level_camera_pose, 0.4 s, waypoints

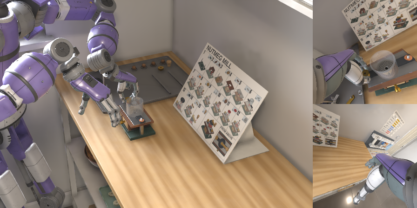R -170 805 1207, 0 100 0, 93 0 -36, 96, tips 15 -12 123, 21 106 124, 4 106 125, -13 107 122. L -115 1028 1656, 0 100 0, -84 0 -54, 19, tips 16 -30 124, 23 -64 125, 6 -65 125, -10 -41 57. Base. Camera 1120, 0 54 84, 100 0 0
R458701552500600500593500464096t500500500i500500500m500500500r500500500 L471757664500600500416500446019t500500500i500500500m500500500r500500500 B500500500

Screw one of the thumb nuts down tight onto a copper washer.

R457701552500600500593500464096 L471757664500600500402501520005t500497499i500501499m500501499 B500501500
